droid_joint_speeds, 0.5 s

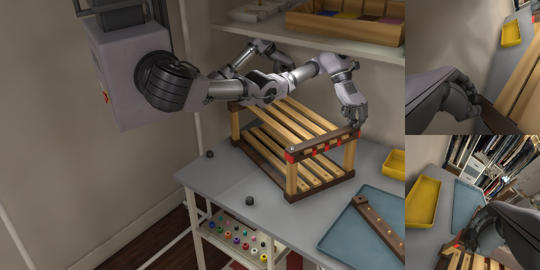R joints 60 -17 30 -44 -102 105, 659 -191 233, 1 -1 -100, -7 -100 1, 24, tips 14 28 124, 22 67 125, 5 68 126, -11 40 66, -27 37 59. L joints 38 -4 85 10 -88 -20, 651 204 233, 1 1 -100, -92 40 0, 24, tips 15 -27 125, 22 -66 126, 5 -67 126, -11 -40 66, -27 -38 59. Torso joints 689. Base. Camera -177 -1013 924, 29 79 -54, 91 -40 -11

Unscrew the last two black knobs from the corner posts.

[-0.08, -0.01, 0.14, -0.05, 0.03, -0.14, 0.92, 0.003, 0.013, -0.004, -0.001, -0.005, -0.002, 0.000, -0.006, -0.002, 0.000, 0.000, -0.006, 0.000, 0.000, -0.004, -0.01, -0.03, 0.01, -0.10, 0.02, 0.10, 0.93, 0.004, -0.031, -0.010, -0.002, 0.013, -0.004, 0.000, 0.014, -0.006, 0.000, 0.000, -0.005, 0.000, 0.000, -0.006, 0.000, 0.000, 0.000, 0.000]
